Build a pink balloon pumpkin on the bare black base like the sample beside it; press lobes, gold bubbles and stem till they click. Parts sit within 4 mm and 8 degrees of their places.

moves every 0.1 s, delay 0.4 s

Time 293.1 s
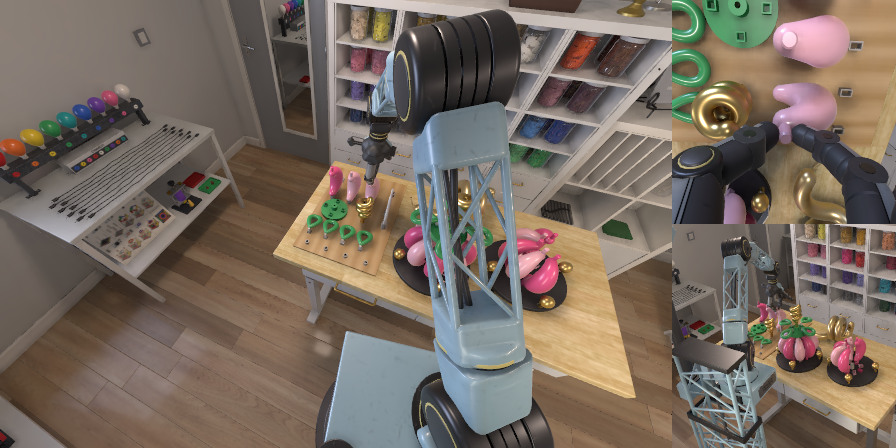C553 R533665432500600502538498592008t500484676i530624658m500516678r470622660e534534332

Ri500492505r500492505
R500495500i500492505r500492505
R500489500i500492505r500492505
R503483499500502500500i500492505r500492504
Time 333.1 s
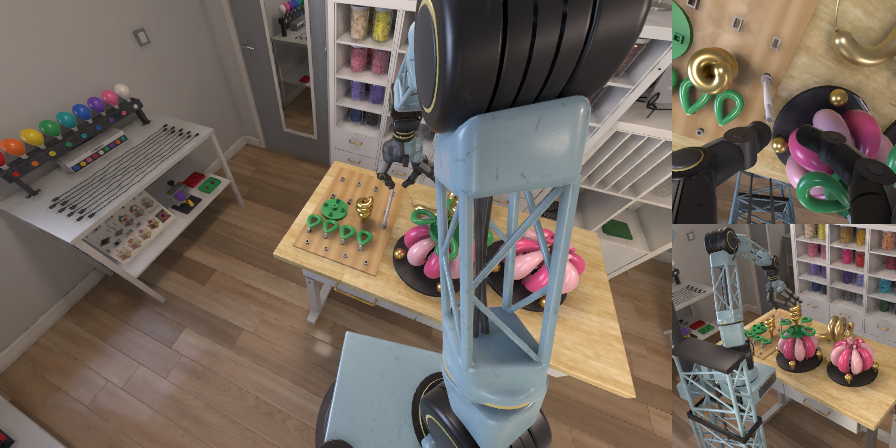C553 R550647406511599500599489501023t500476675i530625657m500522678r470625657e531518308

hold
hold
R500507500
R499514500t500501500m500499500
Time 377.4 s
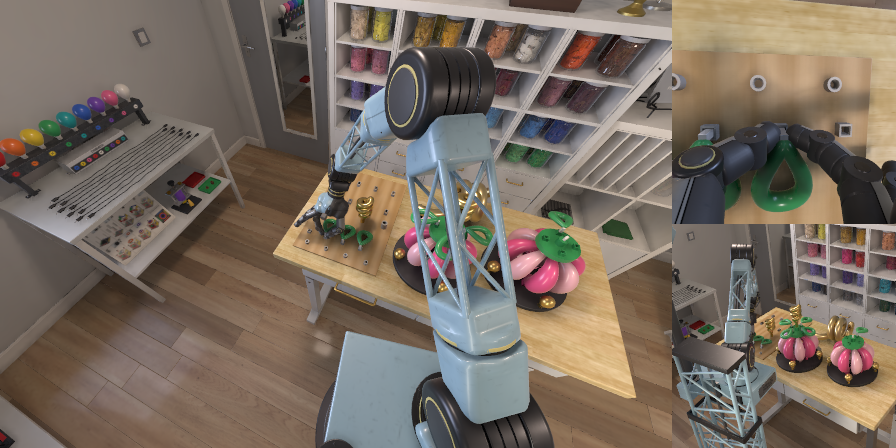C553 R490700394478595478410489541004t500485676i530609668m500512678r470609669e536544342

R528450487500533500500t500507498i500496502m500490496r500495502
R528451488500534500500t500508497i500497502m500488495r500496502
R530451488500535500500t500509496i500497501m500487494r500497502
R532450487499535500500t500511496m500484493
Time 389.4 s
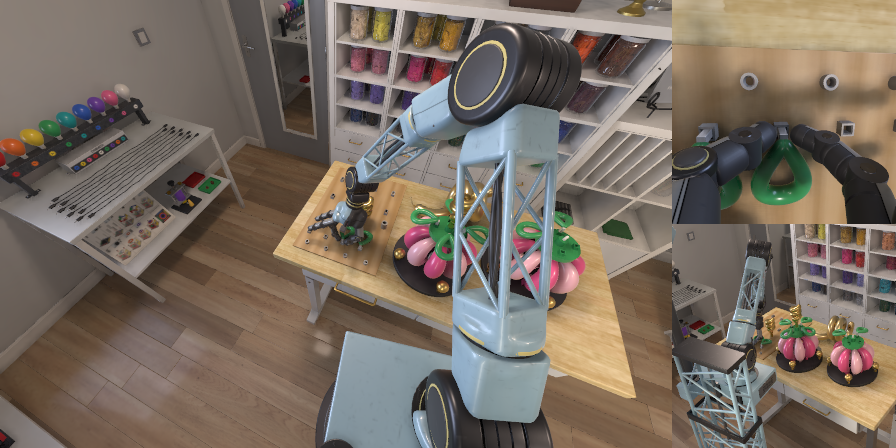C553 R506701387481597487410488541011t500481675i530625657m500515678r470625657e558539341

Rt500505498i500495504m500491496r500493506
Ri500492506m500490496
Rt500507498i500492506m500490496r500493506
R500498500i500492506r500492506
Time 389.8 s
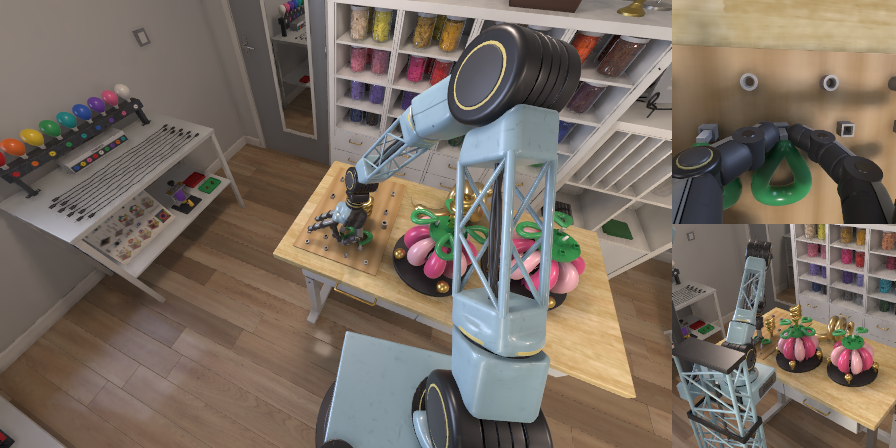C553 R506701387481597487410488541007t500482676i530625657m500512679r470625657e558539341

R500494500i500492506r500492506
R501488499500501500500t500504498i500492505m500493497r500492506
R503481497500503500500i500492505r500492505
R505474495500506500500i500492505
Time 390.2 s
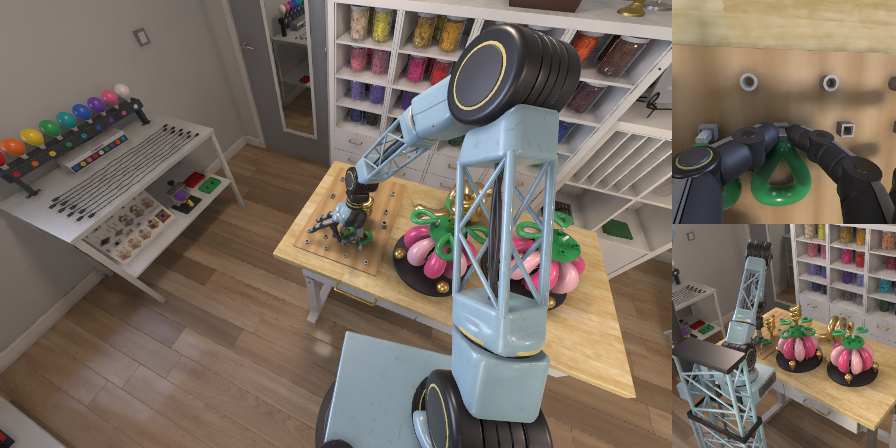C553 R506702387481597487410488541004t500484675i530617663m500511678r470618663e558540341

R511464489500513500500i500492505
R517455484500519500500i500492505r500496502
R521451480500523500500t500505499i500494503m500492497r500495503
R522452479500523500500t500506498i500495502m500490496r500494503
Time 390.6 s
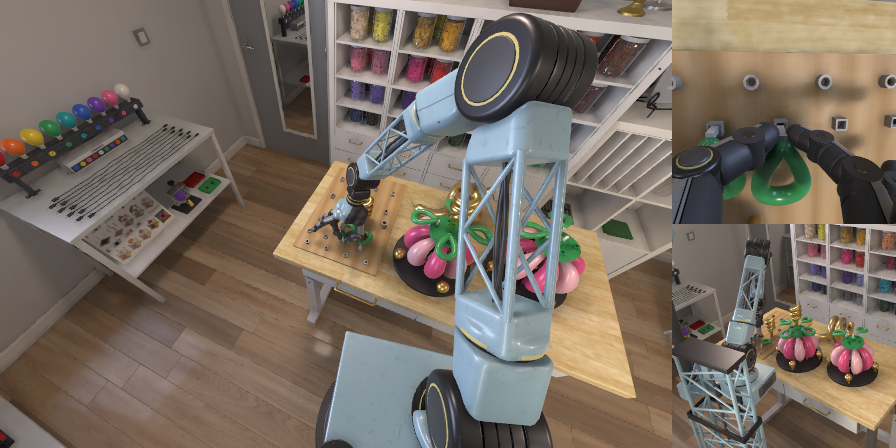C553 R507694385480597488411488545004t500484675i530606670m500511678r470607671e559534335

R522454480500523500500t500508497m500488495r500495503
R522455481499523500500t500509497i500497501m500486494r500496502
R523455481499522499500t500510496m500484493r500496502
R524455482499522499500t500510496r500498501
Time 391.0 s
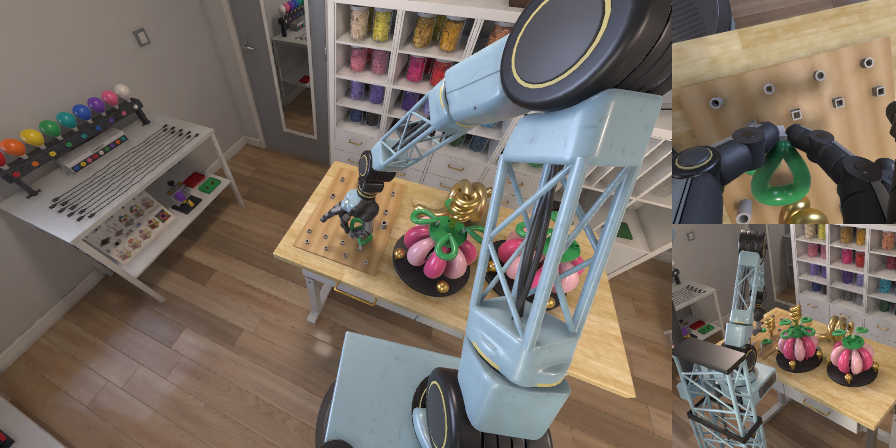C553 R515675378478597496429487569004t500484675i530598675m500511678r470602673e562518314

R525454482500522500500t500510496r500498501
R527453481499522500500r500498500
R530452481499523499500
R533450482499524499500
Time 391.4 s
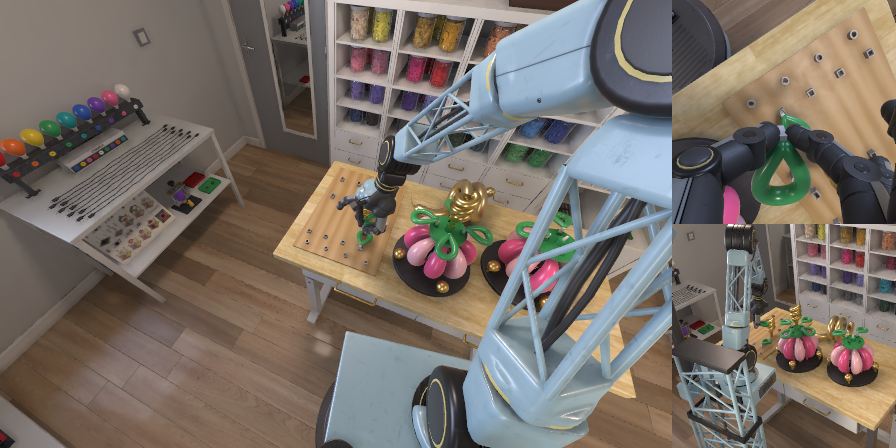C553 R523658372478598502451487586003t500484675i530596676m500511678r470598675e561509296

R538450481499525499500
R545451481499526499500
R551456483499527499500
R556462484499528499500
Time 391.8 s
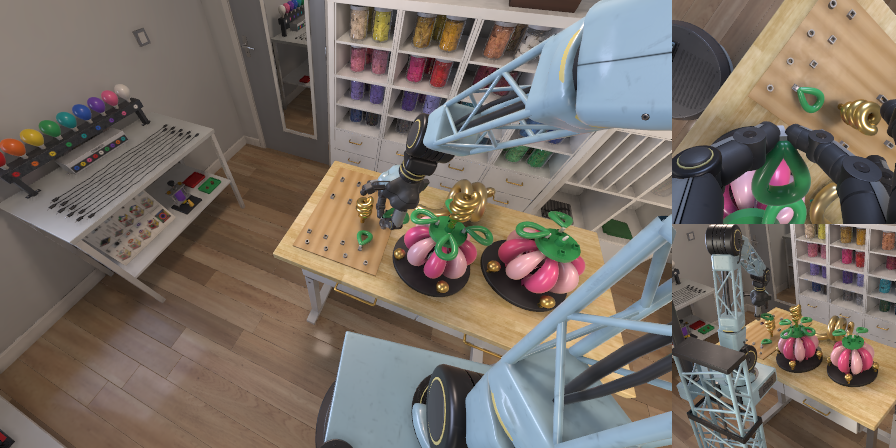C553 R535639364480598510483487598003t500485675i530595676m500511678r470595676e558502269

R561471485499529499500
R565479487499531499500
R569488489499531499500
R570494491498531499500
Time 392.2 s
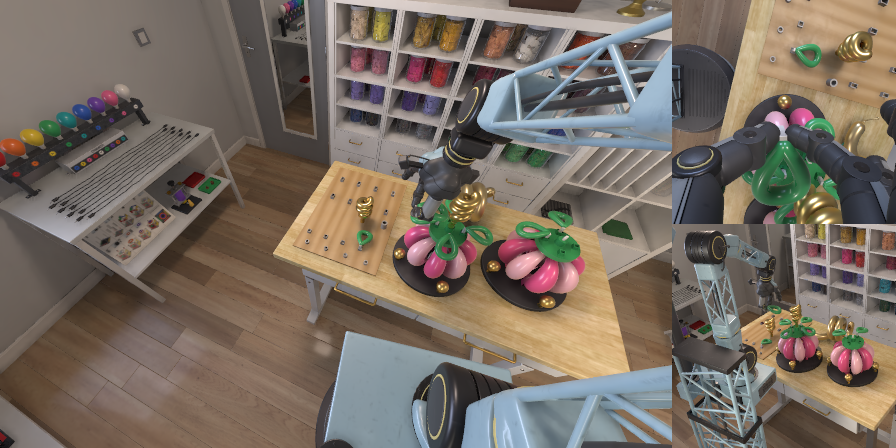C553 R554619357485598516521487597003t500485675i530595676m500511678r470595676e552501245

R571499493498530499500
R571503494499529498500
R571509495499528498500
R570514496499529498500
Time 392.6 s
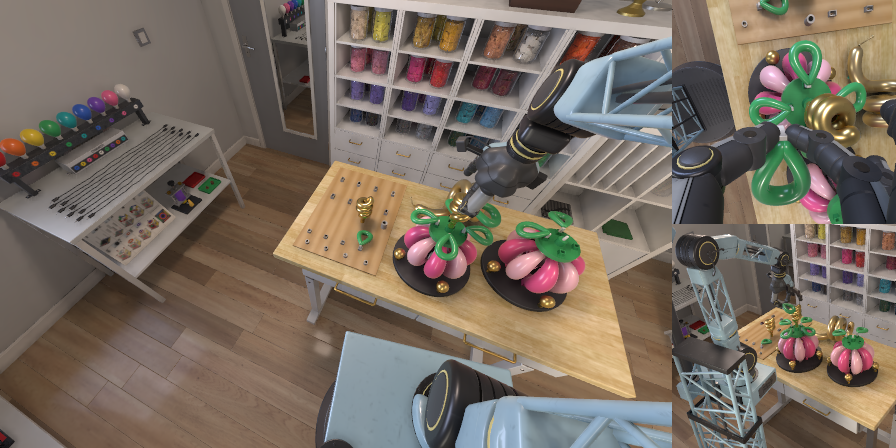C553 R581611352493598520560488579003t500485675i530595676m500511678r470595676e548501236

R569521498499529499500
R566527499499529499500
R563533499499529498500
R561538499499529498500
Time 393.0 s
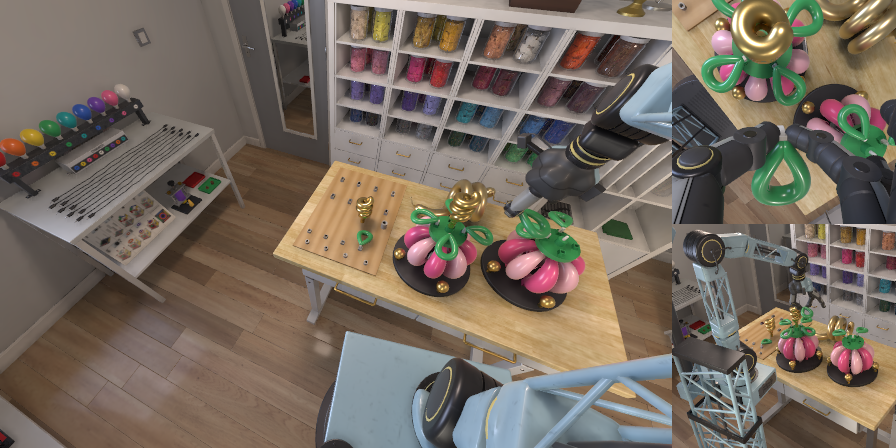C553 R610613349502598520587489548003t500485675i530595676m500511678r470595676e551501243

R559541499499529498500
R557543499499528499500
R550542500500525499500
R541538500500521499500
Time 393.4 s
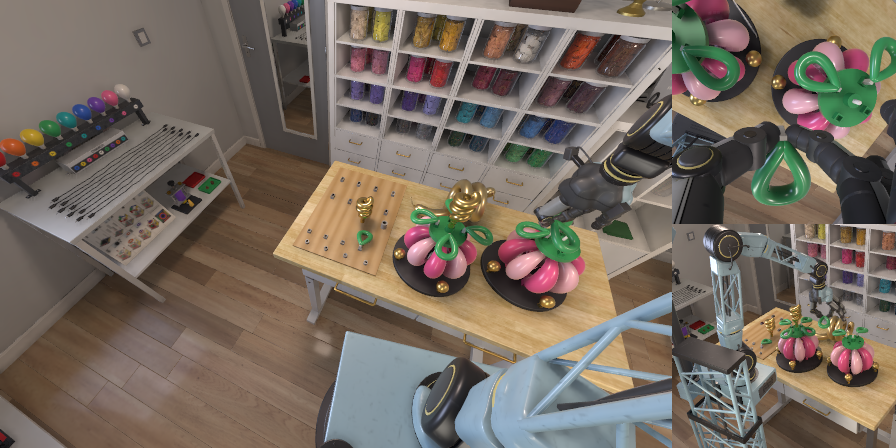C553 R636624348509598516599489508003t500485675i530595676m500511678r470595676e562501257

R528529500500514498500
R516520500500508498500
R506510500
Rt500508497i500499501m500487494r500499501
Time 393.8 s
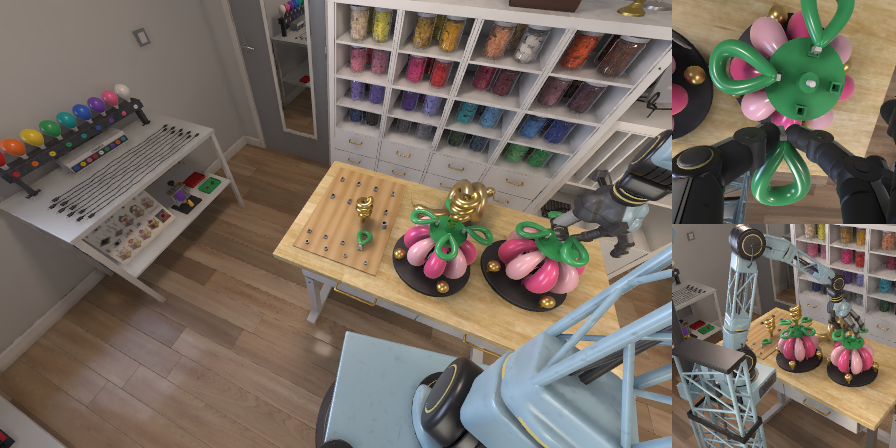C553 R659643347514599510594490467003t500485675i530595676m500511678r470595676e581506277

Rt500505499m500492497
R500501500t500504499m500494498
Ri500501499r500501500
Ri500502499m500493497r500502499
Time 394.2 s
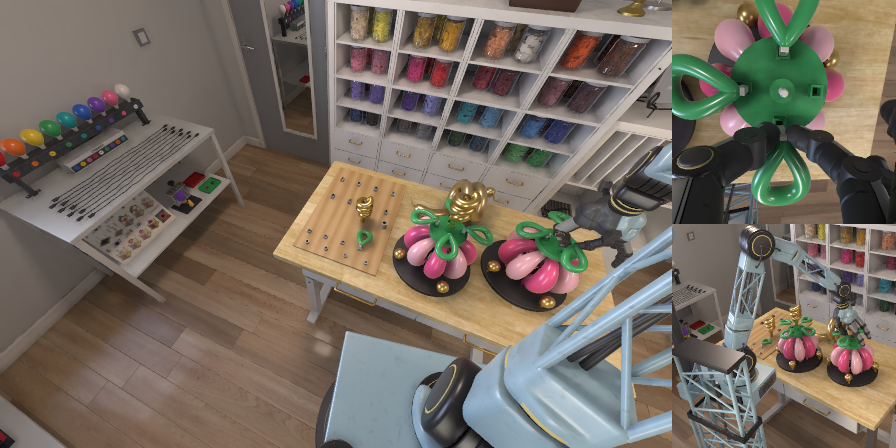C553 R664648347516598509591489460003t500485675i530595676m500511678r470595676e585508281

R500501500500501500500
R500503500501502501500
R500505499501502501500
R500506499e506501500
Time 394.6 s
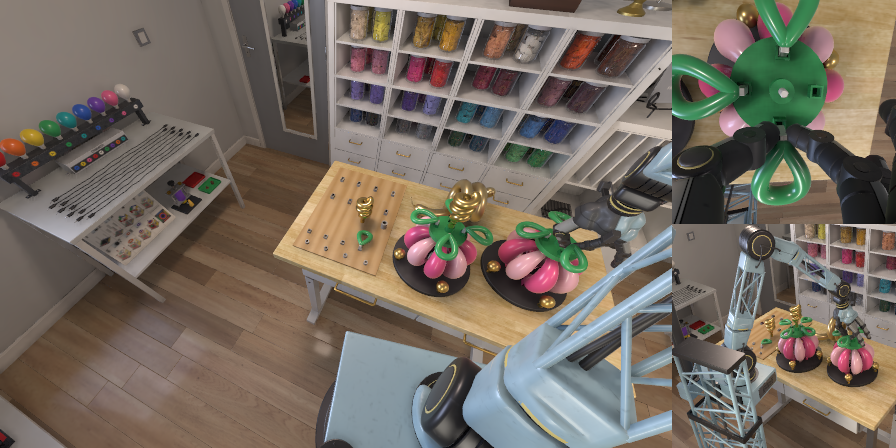C553 R664648347516598509591488461004t500484676i530595676m500511678r470595676e585508281

R500506500
R500506500
R500506500
R500505500
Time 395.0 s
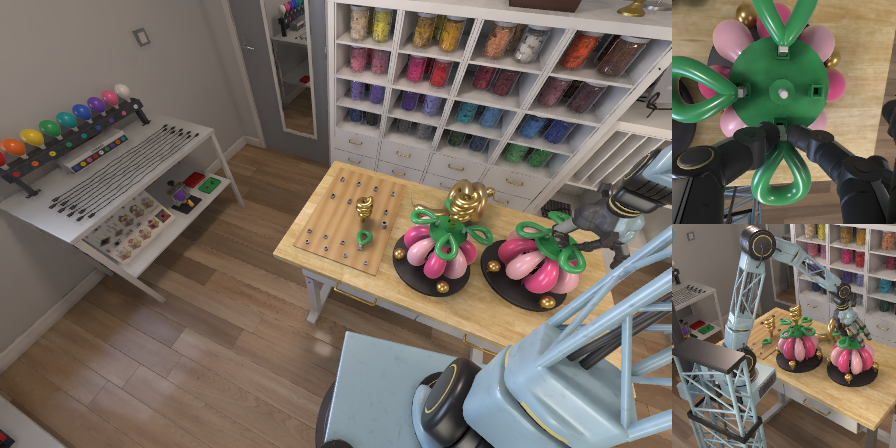C553 R664649347516598509590489458004t500484676i530597675m500511678r470596675e585508281

R500505500
R500505500
R500504499500499500500
R500504499
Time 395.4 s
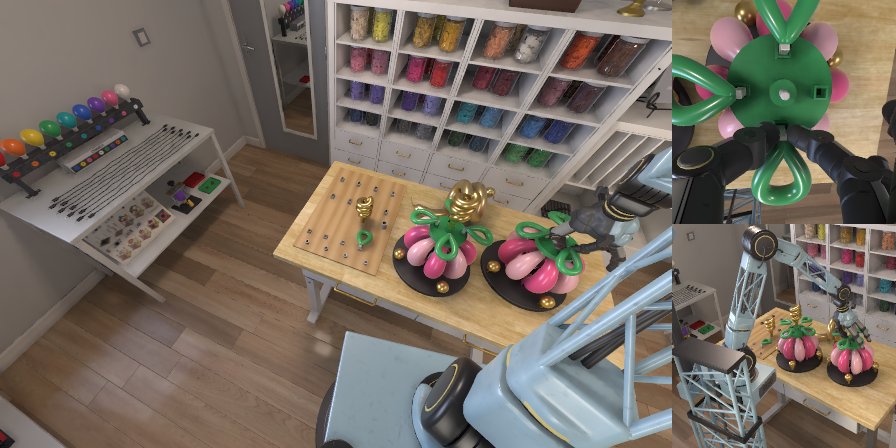C553 R664652347516598509590489458004t500484676i530597675m500511678r470597675e588509282

R500504499
R500504500t500505498i500501500m500492497r500501499
Rt500506498i500499500m500491497r500499500
Rt500507497m500489495
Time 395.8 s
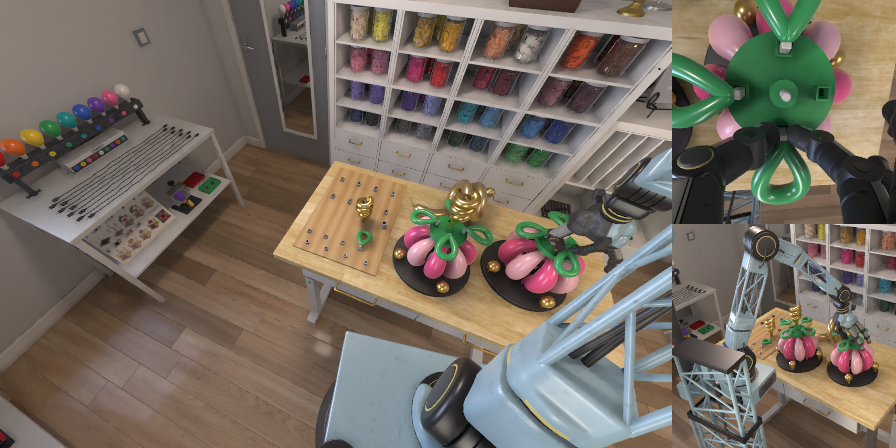C553 R664654347516598509591489459004t500484675i530597675m500511678r470597675e588509283

R500500500t500508497i500498501m500487495r500499501
Rm500486494r500499501
Ri500499501
hold
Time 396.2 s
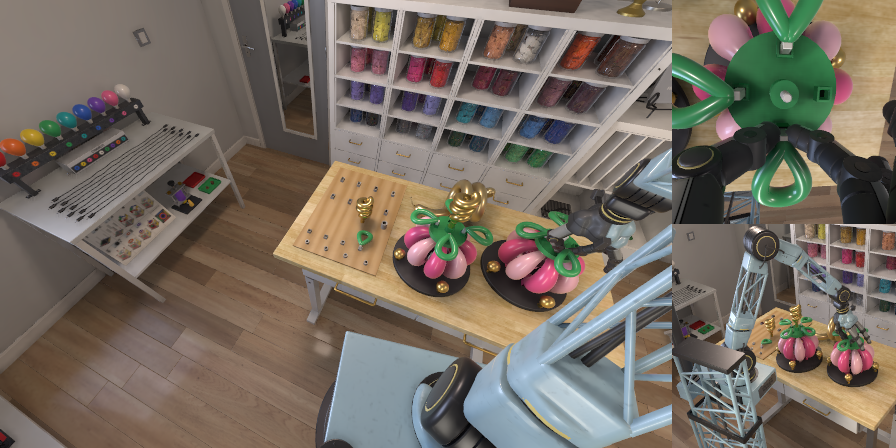C553 R664654347516598509591489459003t500485675i530596676m500511678r470596675e589509283

hold
hold
R500500499t500507498m500489496
Rt500503499m500496498
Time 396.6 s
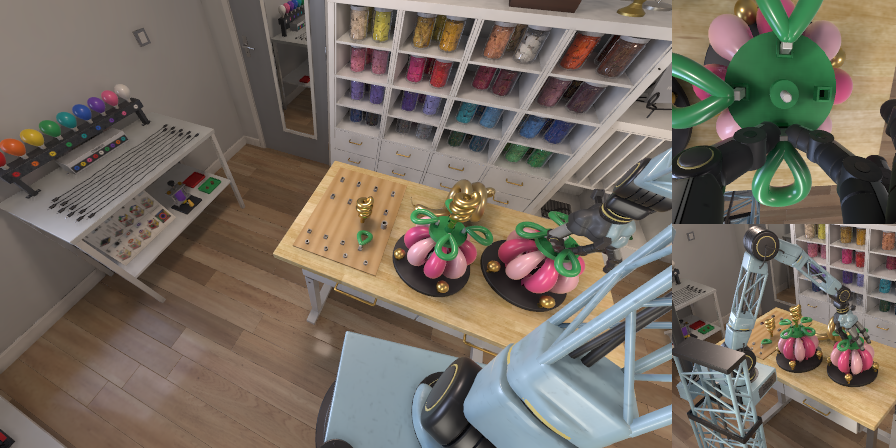C553 R664654347516598509591489459003t500485675i530595676m500511677r470595676e588509283

R500499500t500499500m500501500
R500499500
Rt500499500
Rt500499500m500500499
R500499500t500497500m500502500
Rt500492500i500509496m500508500r500508496
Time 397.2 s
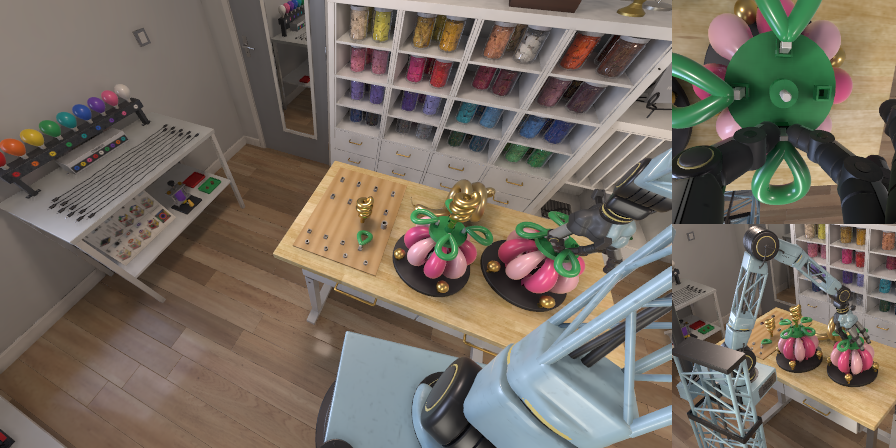C553 R664654347516598509591489459004t500484675i530595677m500512678r470595676e588509283

Rt500491500i500517491m500510500r500517491
Rt500494500i500517490m500507500r500517490
Rt500498500i500514491r500516489
R500499500i500511492r500514489
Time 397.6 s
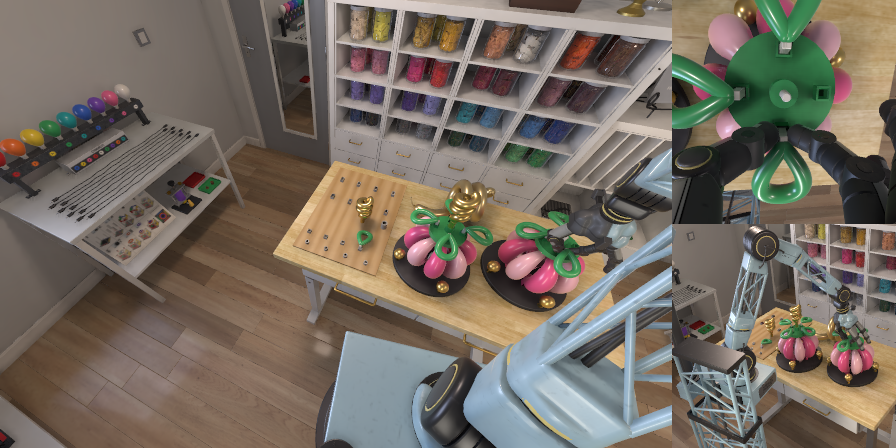C553 R664654347516598509591489459007t500483675i530595677m500513678r470595676e588509283

R500494500i500511491r500512491
R500488500
R498482500500499500500r500504497
R494476501500495500500i500505496
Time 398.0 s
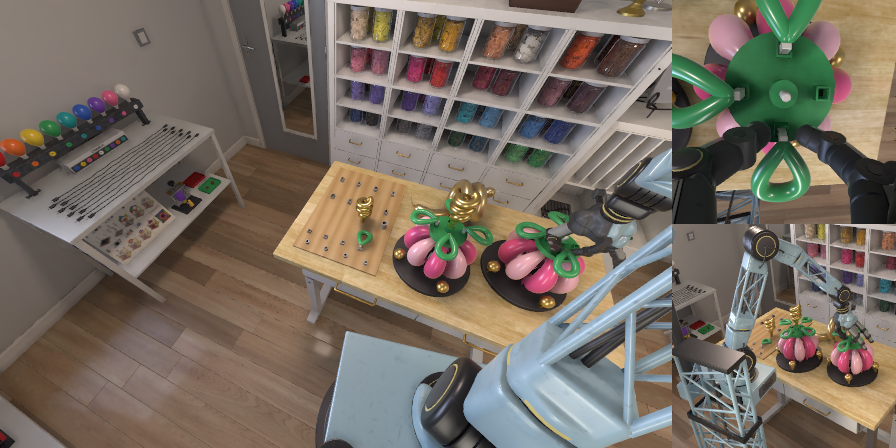C553 R664654347516598509591489459023t500475676i530614666m500522678r470614665e588509283

R486467503500488500500
R476459504501480500500
R465454505501473499500
R457454506501468499500i500501499
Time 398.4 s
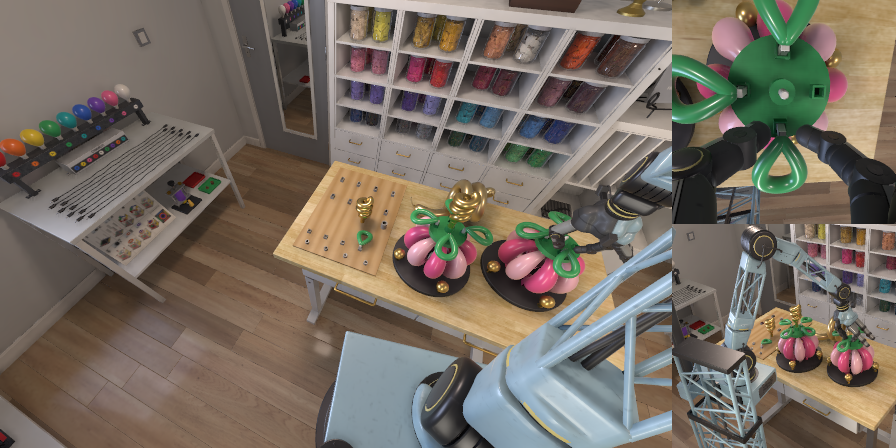C553 R664649347516598509591489460023t500475676i530619662m500522678r470624657e586508280

R451457509501467500500
R447462510501468500500
R444469511501469501500
R440474511501470501500
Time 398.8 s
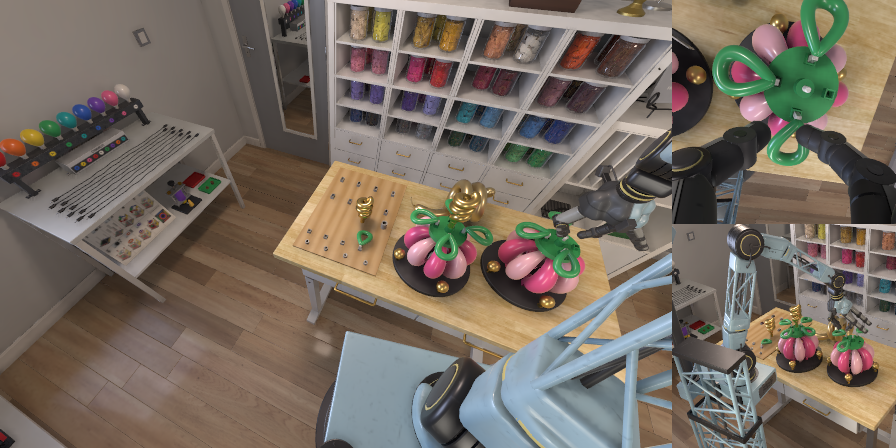C553 R652631349513598515599488490023t500475676i530624658m500522678r470625657e572502266

R438480512502471501500
R437485513502471501500
R436489513501470502500
R437494514501469502500
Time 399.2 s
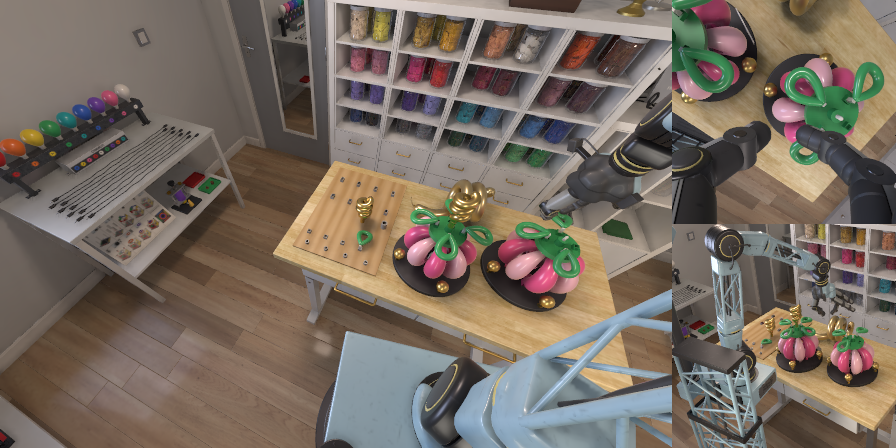C553 R633617353507598521595487530023t500476676i530624657m500522678r470625657e562501257

R436500515501468502500
R436505515501467502500
R438514516501467503500
R441523517501468503500
